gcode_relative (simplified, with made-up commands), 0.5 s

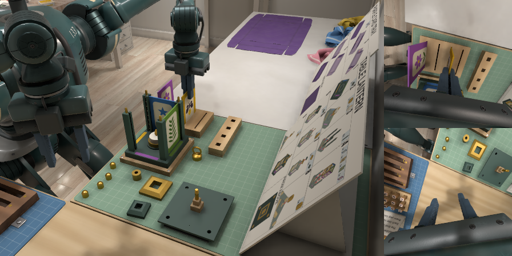R 376 -276 201, 0 0 -100, 82 58 0, 45. L 401 154 104, 0 0 -100, 100 -1 0, 2. Base. Camera 761 -589 563, -35 74 -57, 91 41 -3

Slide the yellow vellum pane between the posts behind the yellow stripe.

T2 G91 G1 X0.6 Y-0.7 Z57.0 A0.0 B0.0 C0.0 S3.9
